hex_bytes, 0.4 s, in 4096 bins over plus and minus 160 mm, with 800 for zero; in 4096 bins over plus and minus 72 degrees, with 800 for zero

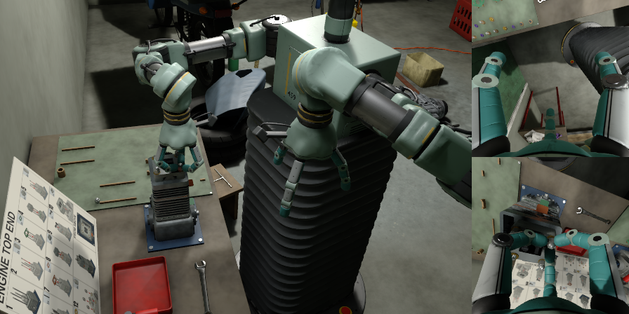R -114 739 854, 1 100 1, 1 1 -100, 13, tips 0 -14 132, 13 8 132, -13 7 132. L 146 585 639, 0 100 0, -51 0 86, 142, tips 0 82 147, 71 -41 147, -71 -41 147. Base. Camera 971, 2 63 77, 100 -3 0

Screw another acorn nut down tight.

7FC80B7F480A801268DEB8007ED80081180A809800800800800800800800800800000800800800800800800800800800800800800
